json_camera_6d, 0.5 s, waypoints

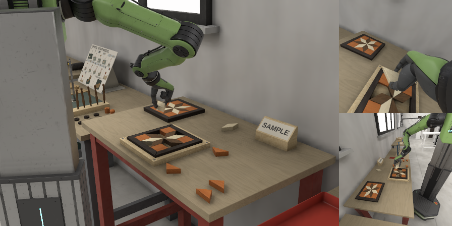R -36 -38 1612, -9 85 51, 83 -22 51, 19, tips 14 24 124, 16 70 125, 6 45 63, -10 43 56. Base. Camera 683, -4 -94 -34
{"arm": {"position": [-0.036, -0.038, 1.612], "rotation": [-0.549, -0.473, 0.689, 0.831, -0.220, 0.511], "gripper": 0.019, "thumb": [0.014, 0.024, 0.124], "index": [0.016, 0.070, 0.125], "middle": [0.006, 0.045, 0.063], "ring": [-0.010, 0.043, 0.056]}, "base": [0.000, 0.000, 0.000]}

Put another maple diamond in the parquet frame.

{"arm": {"position": [-0.034, 0.013, 1.631], "rotation": [-0.550, -0.474, 0.688, 0.830, -0.223, 0.510], "gripper": 0.004, "thumb": [0.017, 0.038, 0.120], "index": [0.017, 0.056, 0.121], "middle": [0.006, 0.044, 0.063], "ring": [-0.010, 0.043, 0.056]}, "base": [0.000, 0.000, 0.001]}
